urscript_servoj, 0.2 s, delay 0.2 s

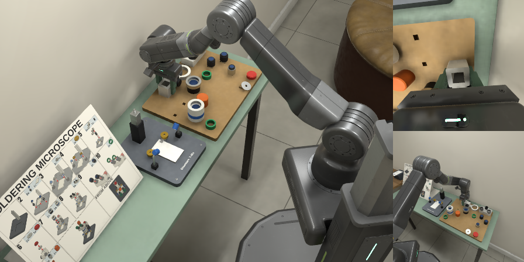R joints -50 67 55 0 58 -93, 531 464 20, 0 0 -100, 60 80 0, 44. Torso joints 417. Base. Camera -688 505 1236, 63 -8 -77, -13 -99 -1
servoj([-0.8761, 1.1645, 0.9614, 0.0008, 1.0112, -1.6260])
rq_move(153)
set_torso([0.417])
set_base([0.000, 0.000, 0.0000])

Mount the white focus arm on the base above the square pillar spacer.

servoj([-0.8901, 1.0800, 0.9696, -0.0024, 1.0893, -1.5561])
rq_move(176)
